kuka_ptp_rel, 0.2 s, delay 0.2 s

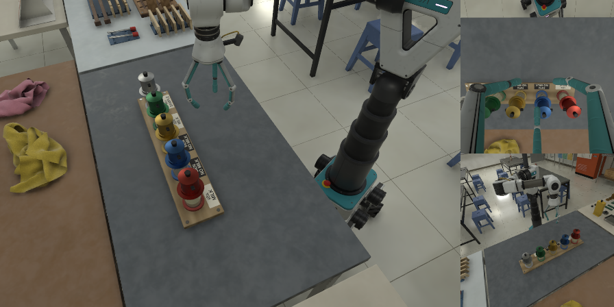R joints 115 58 -107 108 102 -89 11, 555 -319 266, 0 0 -100, 80 60 0, 79, tips 0 -46 199, 40 23 199, -40 23 199. Torso joints 403. Base. Camera 998 184 860, -44 -44 -78, -69 73 -2

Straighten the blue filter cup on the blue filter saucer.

END
